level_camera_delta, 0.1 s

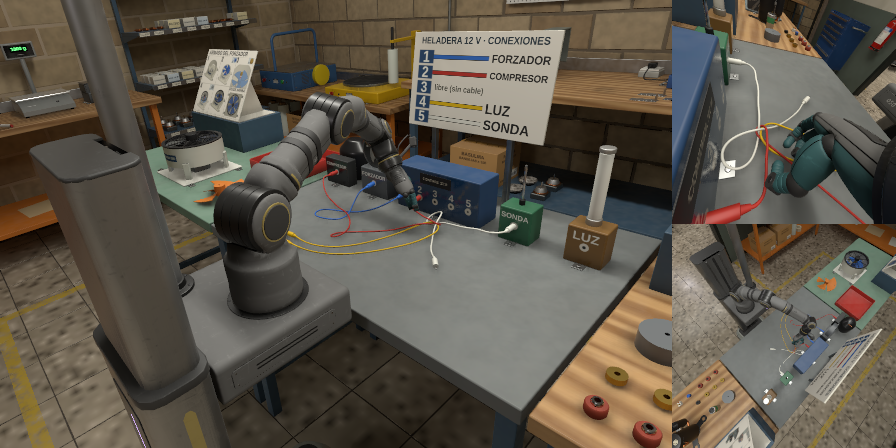R 165 515 1075, 36 91 19, 7 18 -98, 12, tips 14 22 90, 14 57 92, 5 36 62. Base. Camera 573, -4 46 89, 100 9 0

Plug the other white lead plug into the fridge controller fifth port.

R502502473497530503501i500500500m500500499 B500500500
